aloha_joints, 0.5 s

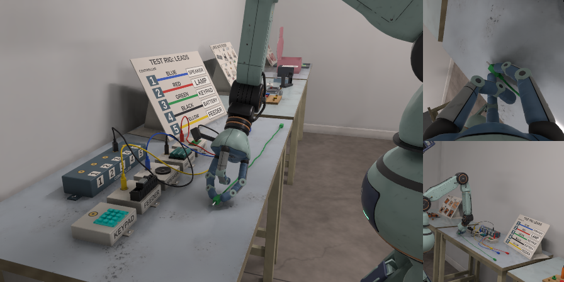R joints 12 42 124 77 46 9, 377 89 26, 7 68 -73, -6 -73 -68, 18, tips 0 28 100, 12 3 146, -11 3 146. Torso joints 284. Base. Camera 191 722 378, 29 -90 -33, -95 -31 0
[0.201, 0.729, 2.156, 1.349, 0.795, 0.164, 0.13, 0.000, 0.028, 0.100, 0.012, 0.003, 0.146, -0.011, 0.003, 0.146, 0.284, 0.000, 0.000, 0.000]

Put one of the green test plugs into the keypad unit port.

[-0.082, 0.627, 2.176, 1.496, 0.658, 0.291, 0.02, 0.000, 0.028, 0.100, -0.003, 0.000, 0.140, 0.003, 0.001, 0.140, 0.284, 0.000, 0.000, 0.000]
